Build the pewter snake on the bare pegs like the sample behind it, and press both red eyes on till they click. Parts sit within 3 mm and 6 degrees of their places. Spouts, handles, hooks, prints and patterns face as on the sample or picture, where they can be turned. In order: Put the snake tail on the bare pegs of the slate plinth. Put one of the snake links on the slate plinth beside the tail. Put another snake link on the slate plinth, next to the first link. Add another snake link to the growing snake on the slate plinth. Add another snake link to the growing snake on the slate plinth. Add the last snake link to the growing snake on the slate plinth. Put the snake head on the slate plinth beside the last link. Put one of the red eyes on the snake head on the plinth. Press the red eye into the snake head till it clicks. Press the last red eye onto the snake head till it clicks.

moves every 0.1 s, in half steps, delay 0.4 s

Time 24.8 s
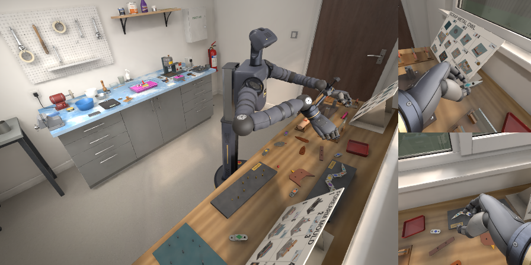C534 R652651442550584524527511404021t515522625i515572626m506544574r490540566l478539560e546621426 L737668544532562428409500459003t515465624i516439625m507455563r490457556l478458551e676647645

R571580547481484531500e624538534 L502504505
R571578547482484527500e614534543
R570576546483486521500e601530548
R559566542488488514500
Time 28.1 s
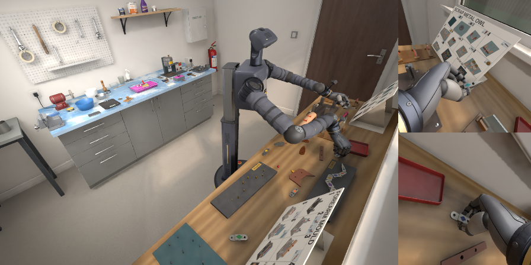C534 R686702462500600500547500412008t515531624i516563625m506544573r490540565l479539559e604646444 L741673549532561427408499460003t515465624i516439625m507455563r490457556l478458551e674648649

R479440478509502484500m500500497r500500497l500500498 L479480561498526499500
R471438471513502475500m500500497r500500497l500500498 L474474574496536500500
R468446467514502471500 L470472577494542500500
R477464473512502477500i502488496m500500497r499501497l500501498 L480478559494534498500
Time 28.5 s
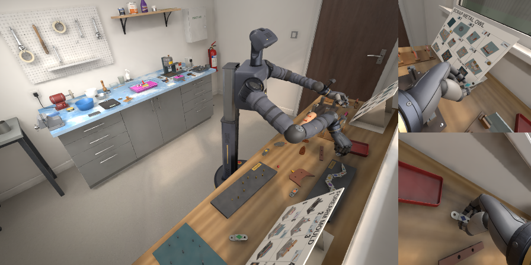C534 R685696461503600501547500412006t515533624i515563625m506544569r491540561l479540555e602643441 L739672554526561425406500467003t516465624i516439625m507455563r490457556l478458551e671643656

R485480483509502484500 L489486537496522498500e480450527
R492490488506502490500 L494492526499516502500
R493490486506500492500m500501498r500501499l500501499 L495492524499516502500
R489488489506500492500 L492492525500516500500
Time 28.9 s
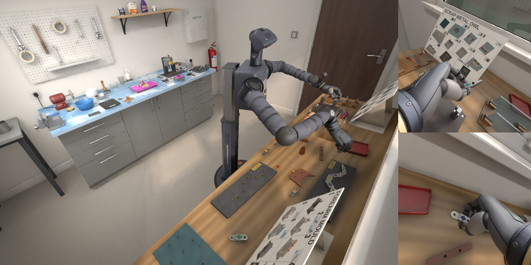C534 R680684455522597510546499411006t515533624i516564625m506544566r490540558l479540553e587640433 L732666569506558419400500493003t516465625i516439625m507455563r490457556l478458551e661628672

R488486488505502489500 L491490527500514500500
R486486486505502487500r500501499 L490490528503516499500
R484486480508500486500 L492490529505518498500
R483484478508502486500 L490490528504520500500
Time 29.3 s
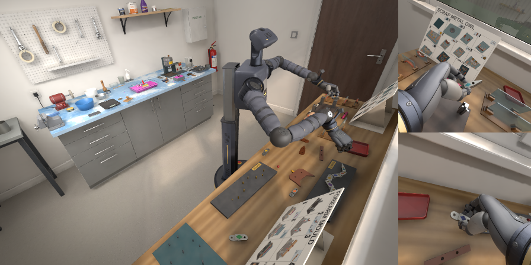C534 R678682452529595515545500411007t515533624i516563625m506545563r490542557l478541552e580639430 L731665574496557418400500505003t516465625i516439625m507455563r490457556l478458551e658621675

R481484479508502486500 L488488530504522500500
R477482473507502483500 L484484532507526499500
R459472453509504478500e418466490 L483478547512534496500
R446468437511504474500e397452492 L479476556514538493500t500486495
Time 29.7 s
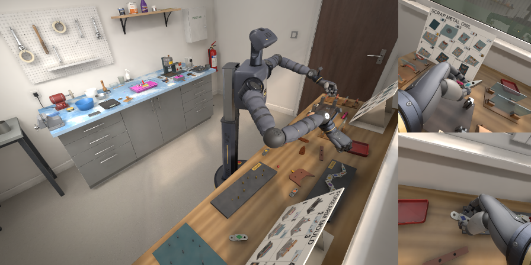C534 R675679448539590519544500410007t515533624i516563625m506545563r490542556l478541551e572637428 L728663581486560421402500518003t516465625i516439625m507455563r490457556l478458551e655618678

R449474440512504477500e408454499 L478476554511536494500
R459484453509504482500 L482482544509528495500
R474494468505502487500 L489486532503520497500
R486498481504502491500 L493492521503514499500
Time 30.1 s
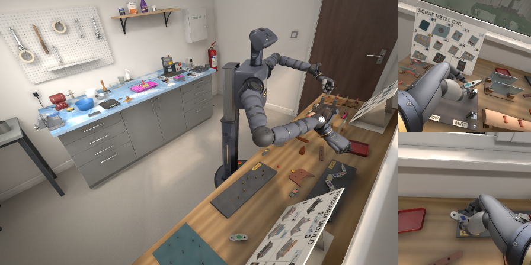C534 R668673439553581524542499409007t515533624i516563625m506545563r490542556l478541551e554631426 L724659591470566431409500541003t516465624i516439625m507455563r490457556l478458551e652616680

R495500491502502494500 L497496512
R497500497
hold
hold
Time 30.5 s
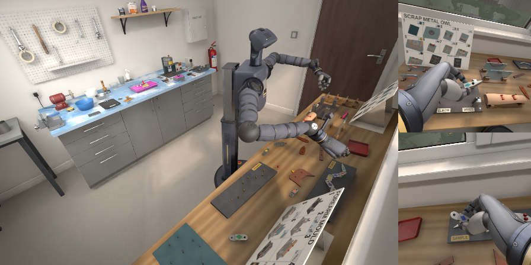C534 R662670431562574527540500408007t515533624i516563625m506545563r490542556l478541551e543625427 L721656599461570440417501555003t515465624i516439625m507455563r490457556l478458551e651615680

hold
B498500497
B492500490
B484500480
R494496500 B477501471
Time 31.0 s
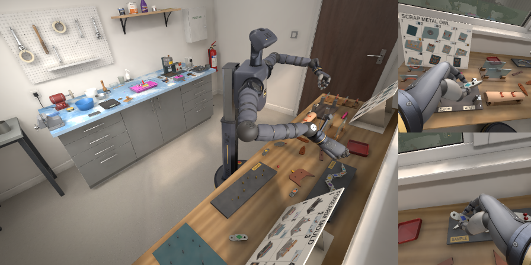C534 R661671431563573527539500408007t515533624i516563625m506545563r490542556l478541551e543625427 L720655599460570441417500556003t515465624i516439625m507455563r490457556l478458551e651615680

R491496501 B470501462
L496498498500502500500 B463501455
R496498500 L498498499 B458502448
L497498501 B453503440
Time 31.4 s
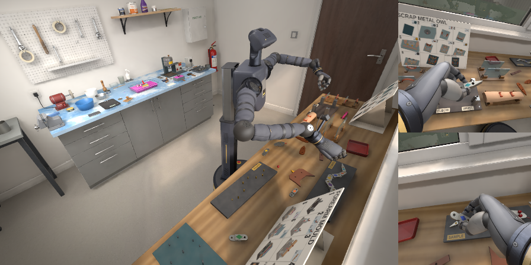C534 R652671429563573524536500407007t515533624i516563625m506545563r490542556l478541551e530625432 L718656595458570442419500559003t515465624i516439625m507455563r490457556l478458551e651615679

B448503435
B443503432
L497498503 B440504427
B438505423
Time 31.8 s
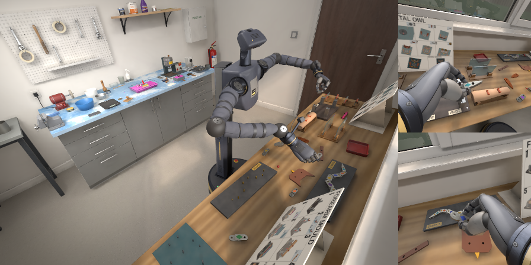C534 R616671427566573514521500402007t515533624i516563625m506545563r490542556l478541551e492624449 L706656581449570450430500571003t515465624i516439625m507455563r490457556l478458551e653615673

B437505422
R499498502 B436505423
B436505423
B437505423
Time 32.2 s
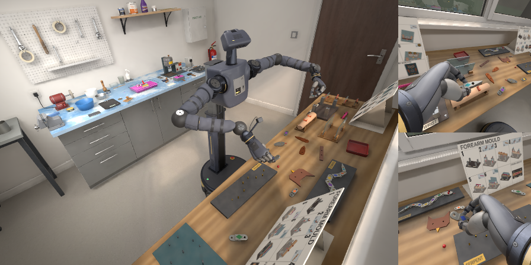C534 R562671433568573499499500400007t515533624i516563625m506545563r490542556l478541551e446624484 L684656564439570462447500585003t515465624i516439625m507455563r490457556l478458551e653615665

B439505426
B442504429
Rt502512497 B445504434
R504500500 B450504439
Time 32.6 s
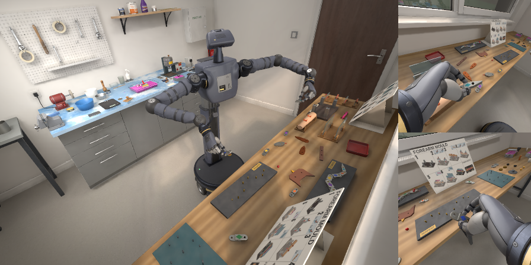C534 R506671455566573483475500403007t515533624i516563625m506545563r490542556l478541551e406624532 L656656552432570478469500595003t515465624i516439625m507455563r490457556l478458551e651615657

B455503445
B460503453
R503500497 Lt502486495 B466502460
L503500499 B473502468
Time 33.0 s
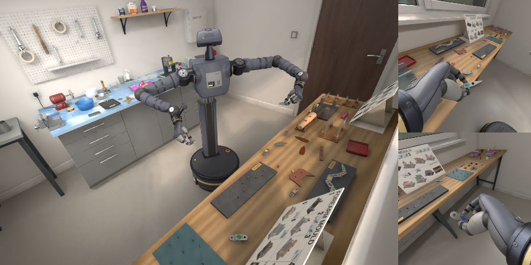C534 R461670485561573469454500411007t515533624i516563625m506545563r490542556l478541551e381624580 L629655547429570493491500600003t515465624i516439625m507455563r490457556l478458551e647615651

R503500497 B480501477
L503502497 B487501486
R504502495 L505502498 B494501493
B502501493
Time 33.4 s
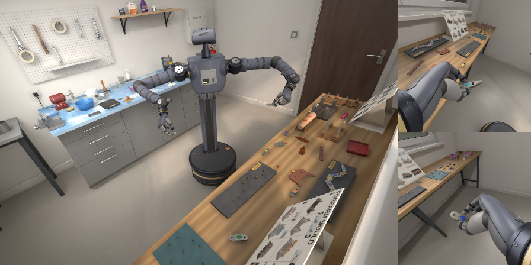C534 R436670510555573460442500419007t515533624i516563625m506545563r490542556l478541551e371624613 L611655547429570504505500600003t515465624i516439625m507455563r490457556l478458551e644615647

B509501486
B516501474
R497502497 L495500496 B523500461
R496502498 L495500496 B530499450
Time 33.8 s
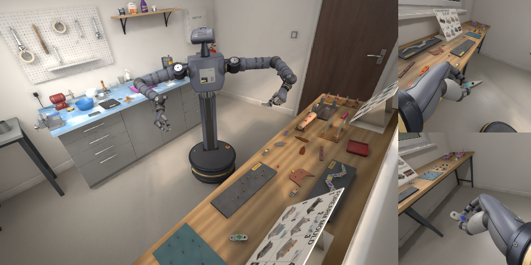C534 R431670517554573458439500421007t515533624i516563625m506545563r490542556l478541551e370625619 L607655548429570506509500600003t516465624i516439625m507455563r490457556l478458551e644615647

B536499442
R496502498 L497500497 B541498436
L497500497 B546497428
B550496423
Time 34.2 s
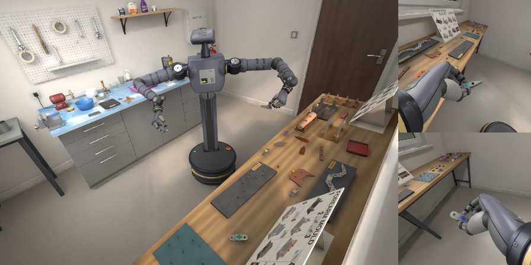C534 R422670515551573455434500425007t515533624i516563625m506545563r490542556l478541551e367625621 L599655533429570511516500599003t516465624i516439625m507455563r490457556l478458551e642615626

R496502500 B553495420
B555495418
B556495418
B557494418
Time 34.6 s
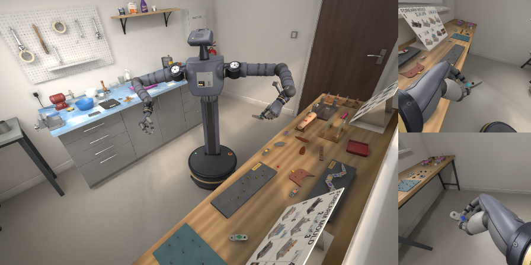C534 R396670513542573446421500439007t515533624i516563625m506545563r490542556l478541551e361624628 L574656499432570524534500594003t516465624i516439625m507455563r490457556l478458551e632615579

B557494419
B555494424
B552495429
B549495434
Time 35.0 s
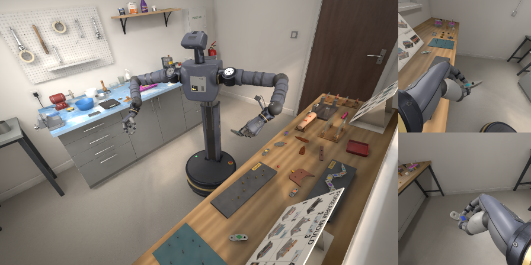C534 R362671520527573438409500459007t515533624i516563625m506545563r490542556l478541551e357624640 L531656462440570540555500583003t516465624i516439625m507455563r490457556l478458551e607615526

R503496503 B545496440
L503498503 B540496448
R502498501 B535497456
R502498501 B529497464
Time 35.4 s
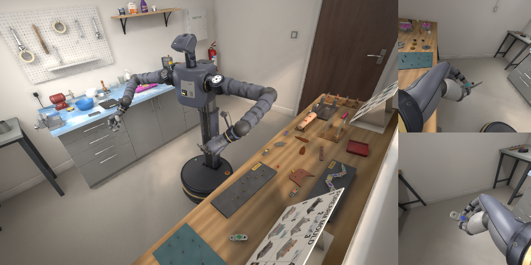C534 R331671533512573433402500482007t515533624i516563625m506545563r490542556l478541551e355624651 L481656437452570553574500568003t516465624i516439625m507455563r490457556l478458551e572615482

L506498502 B522498473
R504496502 B515498483
R504496500 L508496501499498502500 B507498492
B503498499
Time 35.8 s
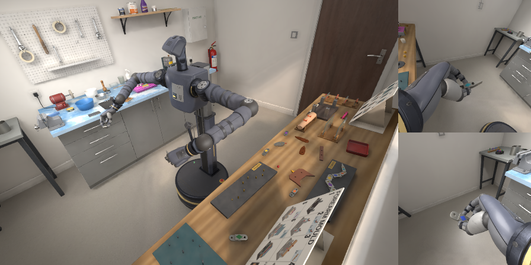C534 R312671546501573432400500499007t515533624i516563625m506545563r490542556l478541551e354624658 L444656427461570560584500555003t516465624i516439625m507455563r490457556l478458551e543615458

B506498508
R502498501 B514498518
B521499532
R494504493 L494504493 B528500547
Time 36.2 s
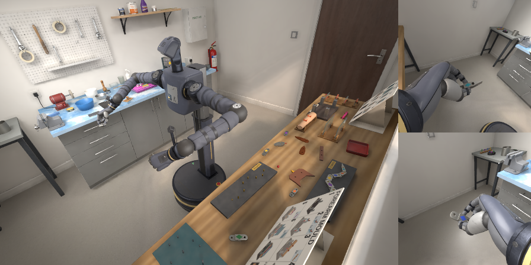C534 R306671549498573432400500503007t515533624i516563625m506545563r490542556l478541551e353625658 L434656425463570561586500551003t516465624i516439625m507455563r490457556l478458551e537615453

R499502493 L500504494 B534501560
R502498494 L506502496 B540502568
B545503575
R502500496 L501500498 B549504580
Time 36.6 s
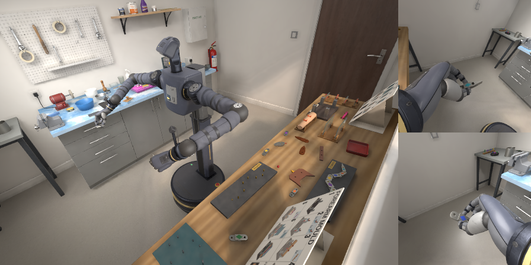C534 R302670538501573432400500499007t515533624i516563625m506545563r490542556l478541551e342625646 L436655419460570559583501555003t516465624i516439625m507455563r490457556l478458551e538615452

B552504584
L501500498 B555505586
B556506587
R503498499 L504500500 B556506586
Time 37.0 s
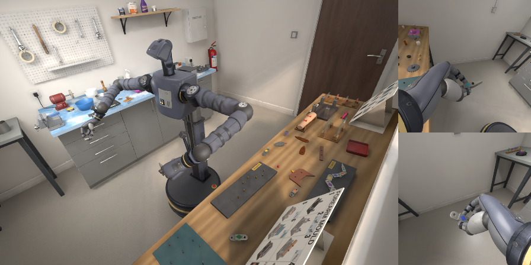C534 R299670496513573433402500481007t515533624i516563625m506545563r490542556l478541551e316625606 L452655404450570551572501570003t516465624i516439625m507455563r490457556l478458551e547615455

B556506582
B554506578
Rt503512496i501489497 B551506573
B548505566
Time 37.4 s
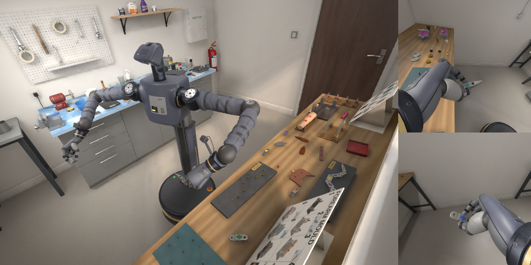C534 R306671440529573438410500457007t515533624i516563625m506545563r490542556l478541551e296625551 L477656388439570537553501585003t516465624i516439625m507455563r490457556l478458551e557615462

L501498503 B543505557
R498498504 B538504550
B532503540
R498498506t500511496i502488496 B525503530
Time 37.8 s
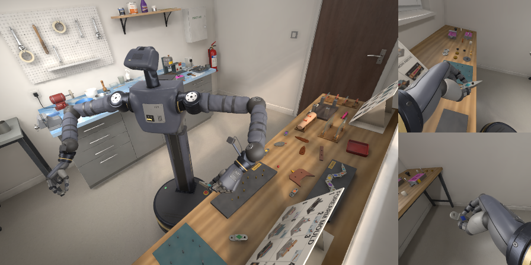C534 R327671389543573447423500437007t516533624i516564625m506545563r490542556l478541551e290625496 L505656379432570522531500595003t516465624i516439625m507455563r490457556l478458551e564615470

R498498506 L497498501 B518503522
R498496506 B511502513
R498496506 L497496503
hold
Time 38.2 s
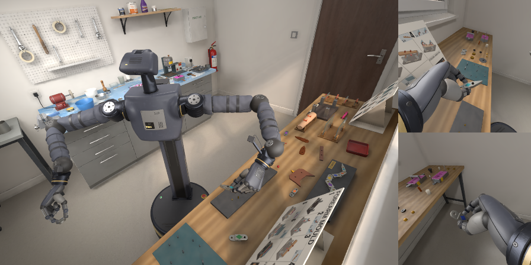C534 R346671358550573454433500426006t517533624i515564625m506545563r490542556l478541551e293625462 L523656376429570511516500599003t516465624i516439625m507455563r490457556l478458551e568615474

hold
hold
hold
R501500498
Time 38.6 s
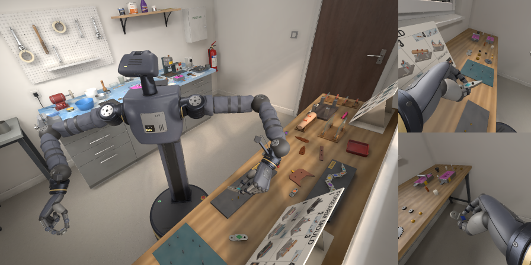C534 R349671352552573456435500424007t517533624i516563625m506545563r490542556l478541551e293625458 L526656375429570509513500599003t516465624i516439625m507455563r490457556l478458551e568615473

hold
hold
Rt499512497
hold
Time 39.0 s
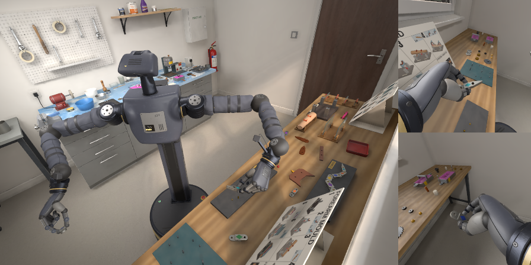C534 R350671352552573456435500424007t517533624i516563625m506545563r490542556l478541551e293625457 L527656375429570509513501599003t516465624i516439625m507455563r490457556l478458551e568615474

L501500503 B500500500
L506504516500506500500
L511510531499512497500
L518518551500520496500
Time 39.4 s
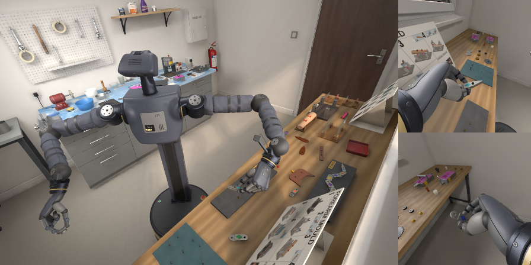C534 R350670352552573456436500423007t516533624i516563625m506545563r490542556l478541551e293625457 L527655376429570509513501599003t516465624i516439625m507455563r490457556l478458551e568615474

Rt502512496 L524526568499528493500
L532534585496540488500
L532536595494548484500
L532536595491550481500
